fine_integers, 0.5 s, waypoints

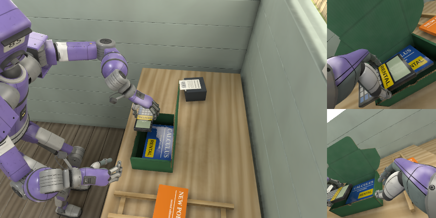R 507 -200 173, 28 82 -50, 95 -32 0, 24, tips 15 27 125, 21 66 125, 4 67 125, -12 67 122. L 579 67 142, 3 1 -100, -100 1 -3, 72, tips 15 -3 124, 21 -90 126, 4 -91 125, -12 -90 121. Base. Camera 761 -644 984, -9 67 -74, 99 12 -1
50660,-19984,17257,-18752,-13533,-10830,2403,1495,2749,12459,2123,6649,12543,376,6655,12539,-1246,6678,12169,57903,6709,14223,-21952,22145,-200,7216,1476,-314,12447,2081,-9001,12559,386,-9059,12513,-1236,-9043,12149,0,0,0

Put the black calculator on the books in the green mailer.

69901,-22432,21472,-18659,-13572,-10731,2413,1507,2730,12465,2126,6655,12542,373,6687,12561,-1248,6647,12170,63020,1101,12664,-21874,22253,-176,5756,1477,-3628,12055,2073,-7153,12480,405,-8157,12429,-1253,-8457,12154,-8,-11,-3
